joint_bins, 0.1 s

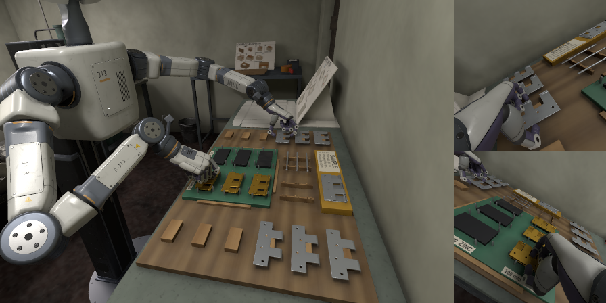R joints 25 40 -48 137 20 -84 65, 428 -92 878, 5 25 -97, 100 6 6, 9, tips 18 31 106, 18 64 107, 6 45 63, -10 43 56, -22 42 51. L joints 71 56 -86 88 65 -37 41, 653 276 869, 6 -24 -97, -100 7 -7, 37, tips 15 -11 113, 15 -82 114, 6 -44 74, -10 -40 66, -22 -39 59. Torso joints 678. Base. Camera 669 -704 1296, -23 86 -45, 97 22 -6

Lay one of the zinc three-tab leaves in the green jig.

128 128 128 128 128 128 128 0 128 128 128 128 128 128 128 128 128 128 128 128 128 128 128 128 128 128 128 128 128 128 98 128 128 128 128 128 128 128 128 128 128 128 128 128 128 128 128 128 128 128
